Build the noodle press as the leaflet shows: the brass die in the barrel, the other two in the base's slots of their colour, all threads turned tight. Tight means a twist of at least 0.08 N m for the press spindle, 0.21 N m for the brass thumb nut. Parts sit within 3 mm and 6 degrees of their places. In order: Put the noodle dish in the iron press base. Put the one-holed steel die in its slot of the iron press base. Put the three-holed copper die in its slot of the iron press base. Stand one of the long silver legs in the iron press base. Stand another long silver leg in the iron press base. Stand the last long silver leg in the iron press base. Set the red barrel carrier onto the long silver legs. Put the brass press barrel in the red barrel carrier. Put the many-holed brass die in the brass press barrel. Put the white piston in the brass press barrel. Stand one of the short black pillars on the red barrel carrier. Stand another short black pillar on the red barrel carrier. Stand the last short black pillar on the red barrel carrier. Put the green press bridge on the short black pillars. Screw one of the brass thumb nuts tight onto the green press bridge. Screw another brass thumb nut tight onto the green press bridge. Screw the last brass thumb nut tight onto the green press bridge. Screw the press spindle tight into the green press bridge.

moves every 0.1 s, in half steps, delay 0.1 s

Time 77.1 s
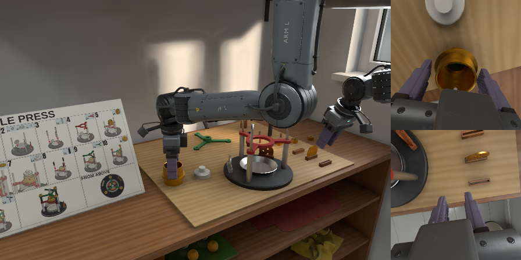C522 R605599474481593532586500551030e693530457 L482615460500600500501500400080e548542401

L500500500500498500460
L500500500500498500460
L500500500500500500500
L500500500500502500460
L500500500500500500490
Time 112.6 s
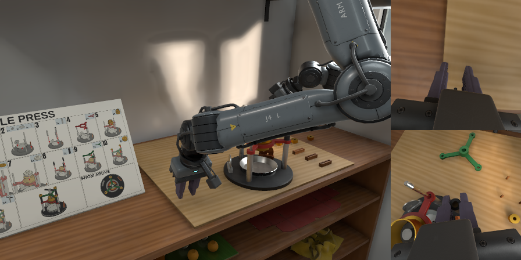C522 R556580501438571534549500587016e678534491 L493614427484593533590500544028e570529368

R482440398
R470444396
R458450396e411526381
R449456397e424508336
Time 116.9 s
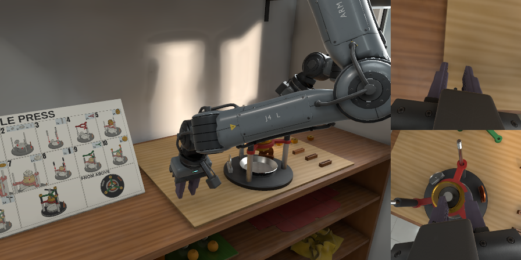C522 R560578480451583527549501587030e669538454 L493614427484593533590500544028e570529368

R562522609486502475500
R571528602486502474500
R583536592486502474500
R590540587486502475500
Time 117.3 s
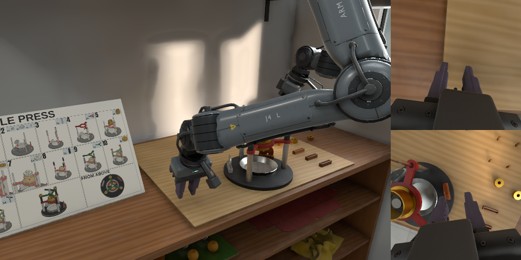C522 R575584506470594517550501586030e667539454 L493614427484593533590500544028e570529368

R595546580486502475500
R595546578488502476500
R591544575490502476500
R586540570489502478500
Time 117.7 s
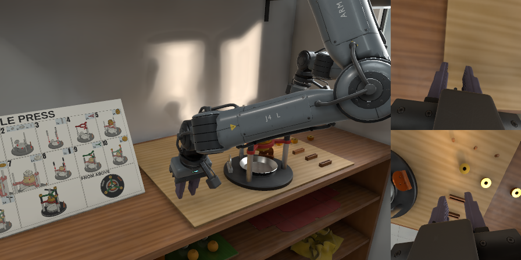C522 R593592522486599507551501586030e661540452 L493614427484593533590500544028e570529368

R566530555491502482500
R545520535494500487500
R524510518
hold
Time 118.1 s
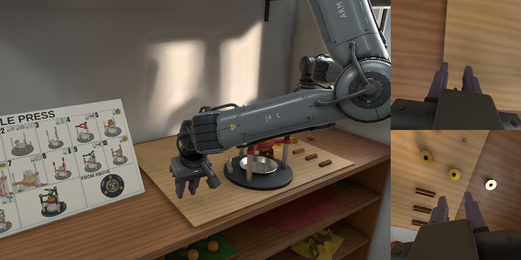C522 R609599534500600500552500586030e659541461 L493614427484593533590500544028e570529368

R500500500500502500500
hold
B501500500
B507496500
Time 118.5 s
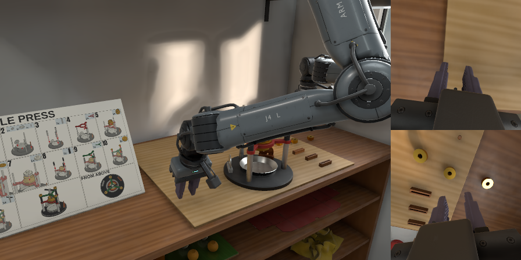C522 R609600534500600500552500585030e659541461 L493614427484593533590500544028e570529368

B519487500
B532478500
B541472500
B545470500
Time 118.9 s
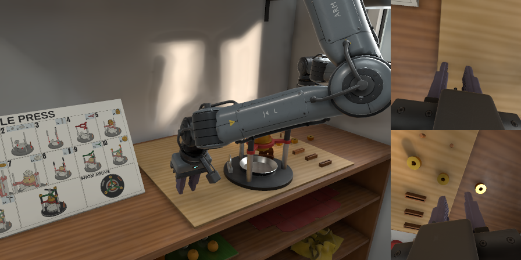C522 R610600543500600500552500585030e660541470 L493614436484593533590500544028e570529377

R498500500 B544471500
B538475500
B527482500
B514491500
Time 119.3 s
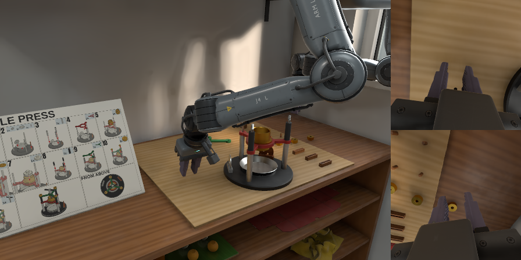C522 R611599567500600500553500585030e661541492 L494614460484593533590500544028e571529400

hold
hold
hold
hold
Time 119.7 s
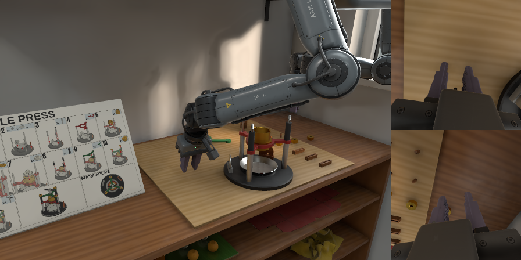C522 R611600570500600500552500585030e661541497 L494614463484593533590500544028e571529404

hold
hold
L504498527500500500507
L509494558
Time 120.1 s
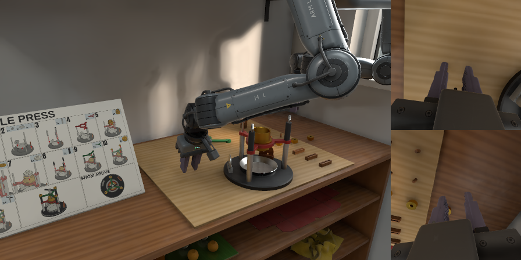C522 R611600570500600500553500585030e661541496 L494614463484593533590500544028e571529404

L514490589
L520490606502500500500
L520488619
L519488622502498502500
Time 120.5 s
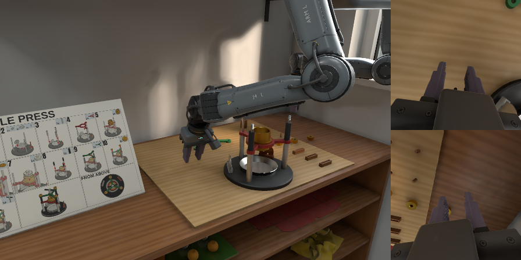C522 R611600570500600500553500585030e661541497 L497612481484593534590499543035e571532411

L519488622
L522488621
L519486622502500500500
L519486622
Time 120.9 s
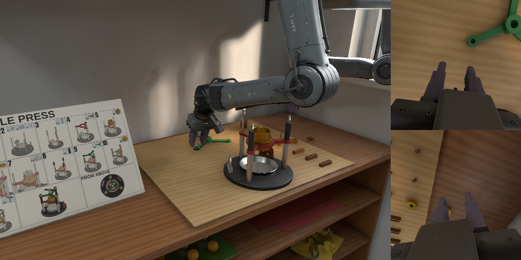C522 R611600570500600500553500585030e661541497 L502610508483592534590500544035e565537420

L519486622
L521488623
L521490623502498502500
L521494623
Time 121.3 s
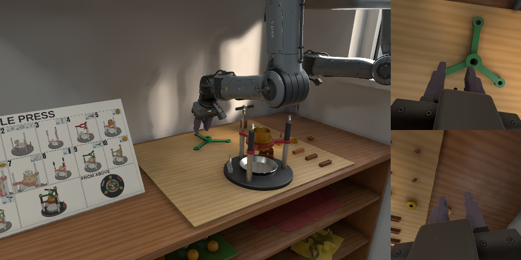C522 R611600570500600500553500585030e661541497 L506607535483592535590500544035e554541435

L519498622502500500500
L519502622
L520506617502500500500
L520508606
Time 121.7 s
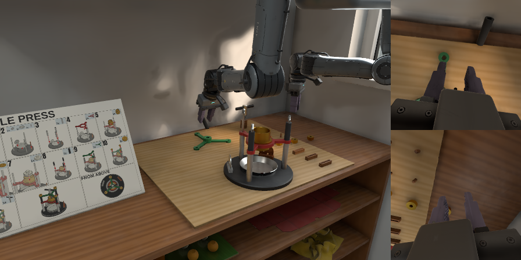C522 R611600570500600500553500585030e661541497 L510607562482592536589500545035e546540458

L512516579502500500500
L505520547
L501516518
hold
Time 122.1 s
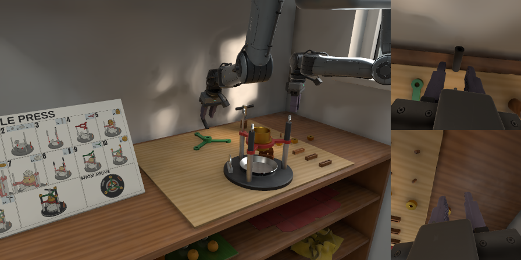C522 R611599570500600500553500585030e661541497 L512610580481591537589500545035e544534476

hold
hold
hold
hold
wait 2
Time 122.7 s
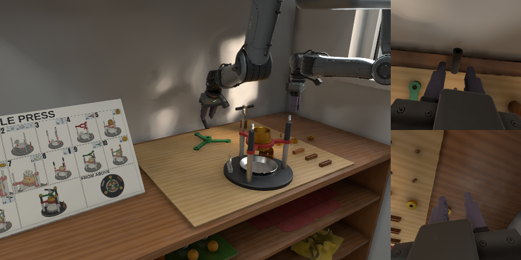C522 R611600570500600500553500585030e661541497 L513610581481591537589500545035e544534477

L497518506501496494500
L494532511502494490500
L494532515501496494500
L496530514
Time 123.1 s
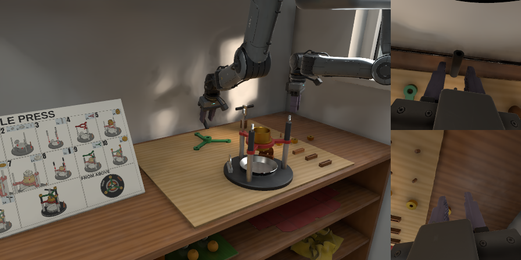C522 R611600570500600500553500585030e661541497 L512615582484592537588496547035e543533480

L496528510
L496524510500500498500
L497514506
L498504502
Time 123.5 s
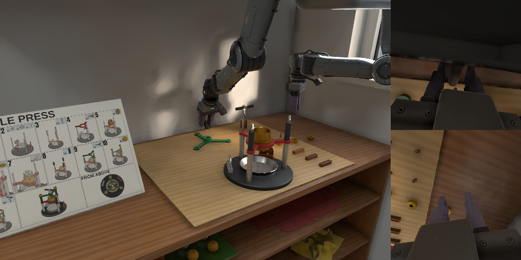C522 R611600570500600500553500585030e661541497 L511621585485592537588495548035e541529487

hold
hold
L500500500500500500466
hold
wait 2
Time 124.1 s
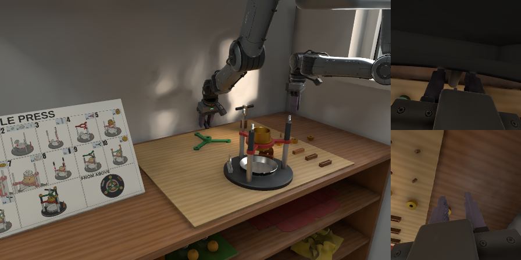C522 R611600570500600500553500585030e661541497 L511621585485592537588495548035e540528487

hold
hold
L500496498
L503476492502500502500
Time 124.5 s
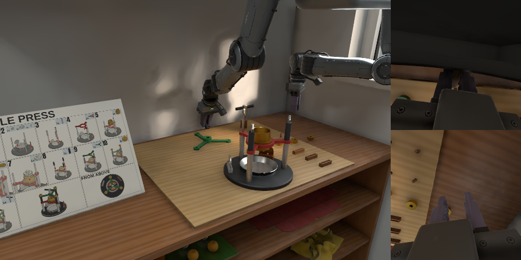C522 R611600570500600500553500585030e661541497 L511621585485592537588495548016e540528487

L507454483505500505500
L514440462509498507500
L521434445511498508500
L526436427513498508500e525540380
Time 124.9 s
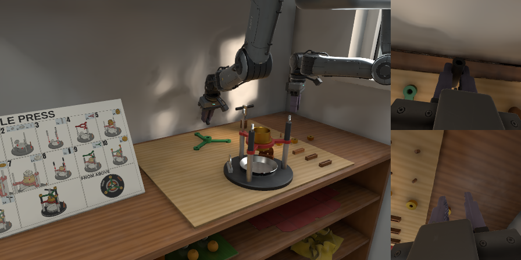C522 R611599570500600500553500585030e661541497 L512612580482590540588496548016e545535475

L528438411517498511500
L530440401516498513500
L532442398516498513500
L532442400517498511500
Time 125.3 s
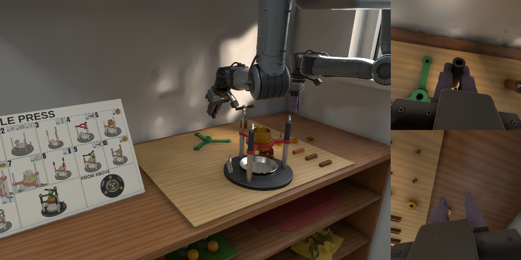C522 R611600570500600500552500585030e661541497 L519598562475583549587497549016e550542448

L530442399517498511500
L530440399516498513500
L530440399518498513500
L530442399519498511500
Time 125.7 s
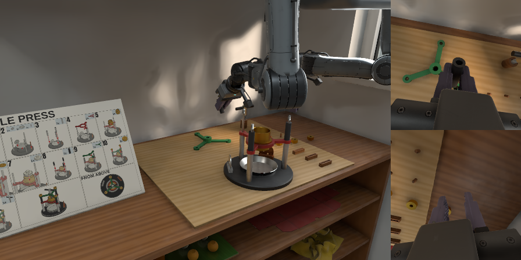C522 R611600570500600500553500585030e661541497 L526585540468574559587498549016e552539420

L530442397517498511500
L530442397516498513500
L533444396518498513500e493426392
L530450397517498511500e481420400
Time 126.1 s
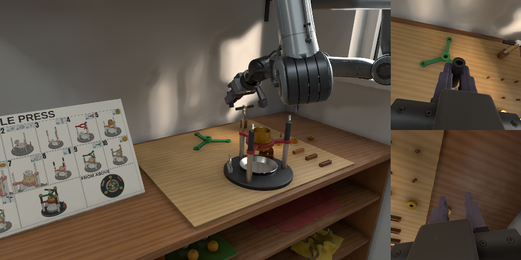C522 R611600570500600500552500585030e661541497 L533572517462563567586499550016e554528395

L530454401517498511500e481416412
L524472423513498510500
L516500450509500506500
L508512477506500503500
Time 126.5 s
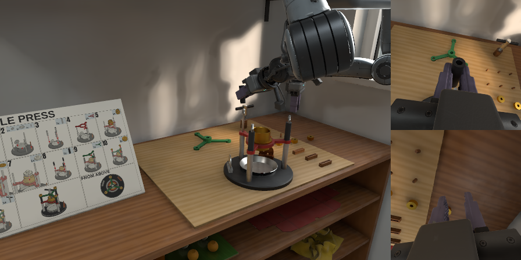C522 R611600570500600500553500585030e661541497 L539563497456552573586500551016e551511376

hold
L500502498
hold
hold
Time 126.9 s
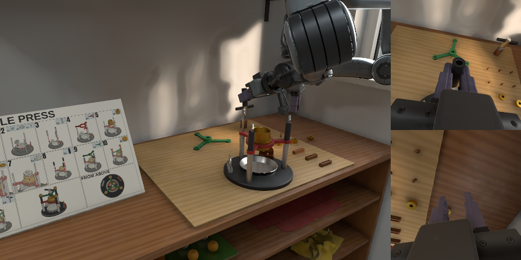C522 R611600570500600500553500585030e661541497 L540564494456550574586500551016e549509374

L500504500504500503500
L500508502511500508500
L500510502515500510500
L500508502515500510500
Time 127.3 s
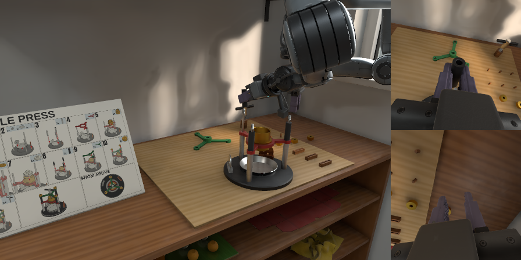C522 R611600570500600500553500585030e661541497 L540565494454546576586500551016e549509374

L500510502509500506500
L500512500504500503500
L500514500
L500514500
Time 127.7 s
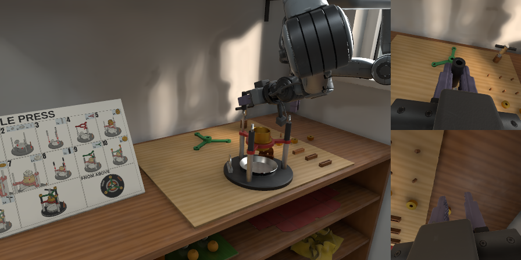C522 R611600570500600500553500585030e661541497 L540567494452538579586501551016e549510375

L500508500
hold
hold
L500504500
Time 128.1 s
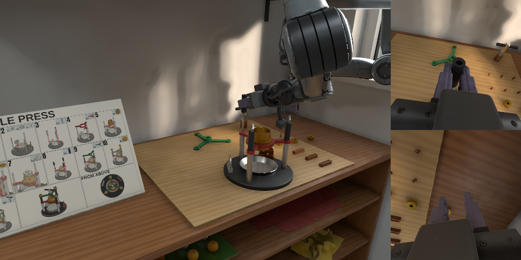C522 R611600570500600500553500585030e661541497 L540569494452538579586501551016e550511376

L500526500
L500548500
L500566498
L500572498
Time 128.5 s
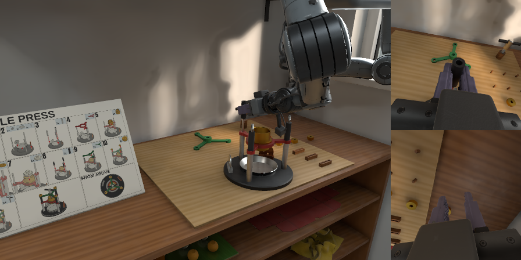C522 R611600570500600500553500585030e661541497 L540577494452538579586501551016e550513378

L500560500
L500540500
L500520498
hold
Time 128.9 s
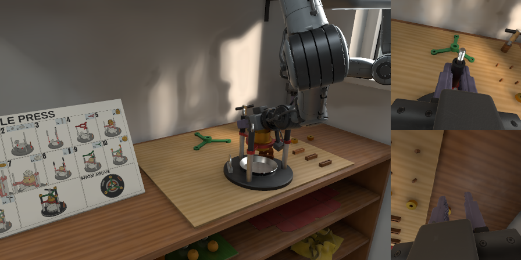C522 R611599570500600500552500585030e661541497 L540587494452537579586501551016e552517382

hold
hold
L500506498498500500514
hold
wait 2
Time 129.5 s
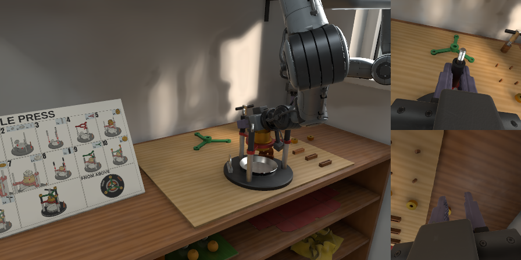C522 R611600570500600500553500585030e661541497 L540588494452538579586500552023e552517382

hold
hold
L508498489
L519488469
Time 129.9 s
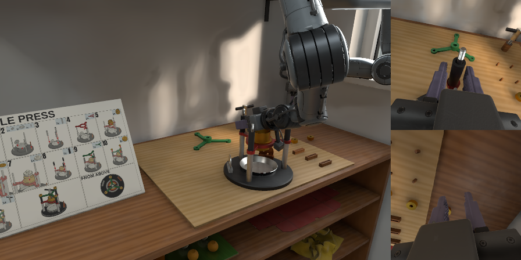C522 R611600570500600500553500585030e661541497 L540588494452539579586500552030e552517382

L522478451496500497500
L512470447483500491500
L487462451472500483500e454448456
L456454457463500478500e402450464
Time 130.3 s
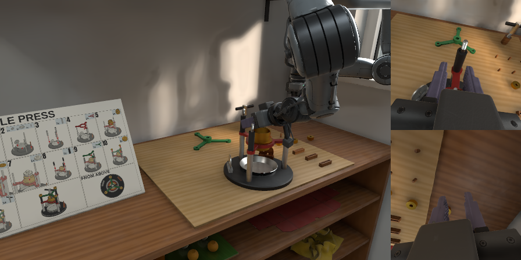C522 R611600570500600500552500585030e661541497 L543583484454548575586501552030e551510375

L436464454457500475500e358458486
L431490449456500473500e336460511
L434520443456500473500e338452525
L439542440458500473500
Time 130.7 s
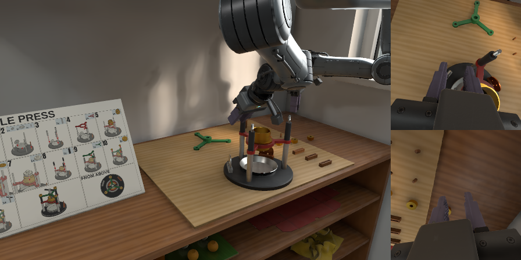C522 R611600570500600500553500585030e661541497 L530578473468577555586500551030e524500372

L443550440461500476500
L446548445465500480500
L451544450466500483500
L453542450467500481500e410436571
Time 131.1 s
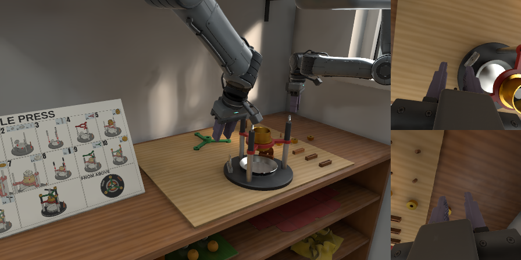C522 R611600570500600500552500585030e661541497 L518588460482593531586500551030e492485382

L451542448467500481500e433456564
L450540446467500481500e466482539
L459534451471498481500
L472526461476498484500
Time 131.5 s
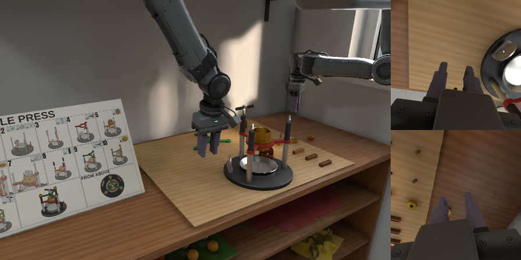C522 R611600570500600500552500585030e661541497 L508596450494599508586501551030e478475394

L485516479
L497506493494500497500
hold
hold
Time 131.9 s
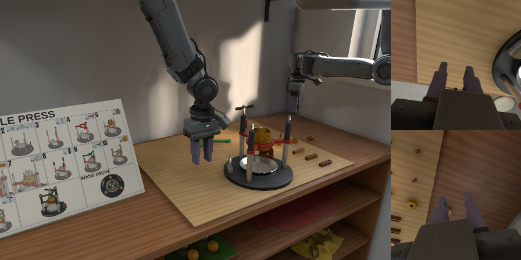C522 R611600570500600500553500585030e661541497 L505599445500600500586501551030e478477395

hold
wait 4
R500498500 L502498502
R500488500e500486500 L502488502e500486500
R500472500e498470500 L500472500e500470498
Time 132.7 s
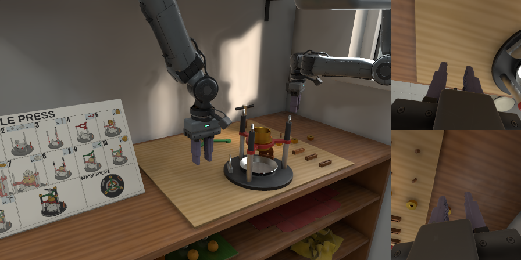C522 R611599570500600500553500585030e661540497 L505599446500600500586500551030e478476395

R500460500e500460500 L498460500e500458498
R500452500e504458503 L500452498e496450501
R500448500e504458503 L500448500e493446503
R498454502e502458500 L500454500e498454502
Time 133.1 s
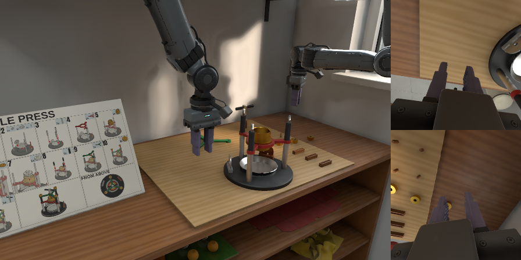C522 R611591570500600500553500585030e661533497 L505590446500600500586500551030e478469395

R500462500e498460500 L500460500e500460498
R502462500e498460500 L500464500e502462498
R500460500e500460500 L500462500e500460500
R500460500e500460500 L500460500e500458500
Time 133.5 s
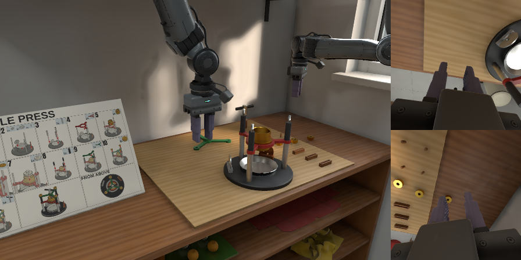C522 R611581570500600500552500585030e662524497 L505581446500600500586500551030e477459396

R500462500e500460500 L500460500e500460498
R500462500e500460498 L500462500e502460498
R500468500e496460497 L500468500e505468497
R500480500e494468497 L500480500e507480495
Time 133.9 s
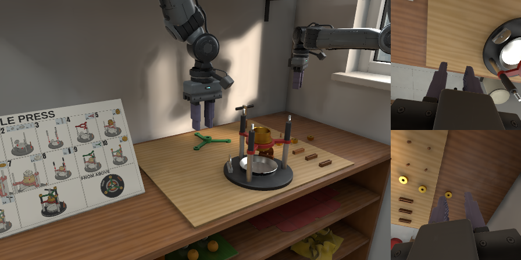C522 R611572570500600500552500585030e662515497 L505572446500600500586500551030e477450396

L500494500
hold
hold
hold
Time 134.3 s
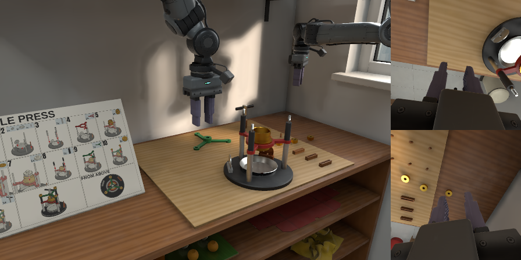C522 R611570570500600500553500585030e661511497 L505570446500600500586500551030e478448395

hold
B500503500
B502511500
B506523500
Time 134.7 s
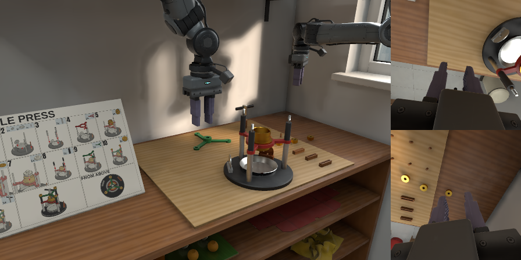C522 R610570570500600500553500585030e660511496 L505570445500600500586500551030e478448395

B509536500
B512546500
B514553500
R498500500 B515558500
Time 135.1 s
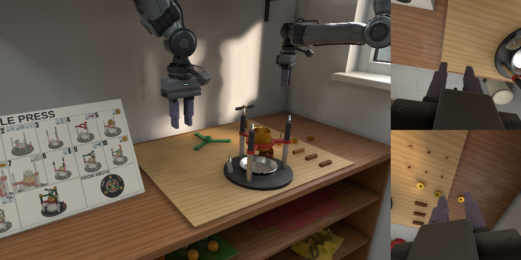C522 R593570565500600500553500585030e646511492 L488570440500600500586500551030e464448390

B515560500
B514559500
B513555500
B512548500
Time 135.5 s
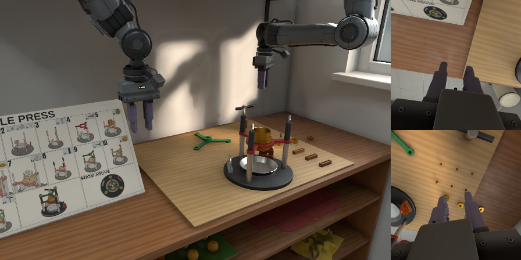C522 R567570557500600500552500585030e621511484 L462570432500600500586501551030e438448383

B510539500
B507527500
B504515500
hold
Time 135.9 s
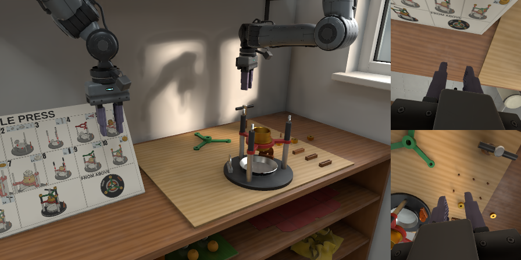C522 R552570552500600500552500585030e603511479 L446569428500600500586500551030e421448377

hold
hold
hold
hold
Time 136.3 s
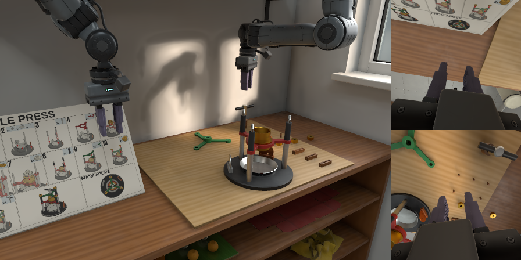C522 R552570552500600500553500585030e602511479 L446570428500600500586500551030e420448377

hold
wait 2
Re497500491
hold
Re496500489
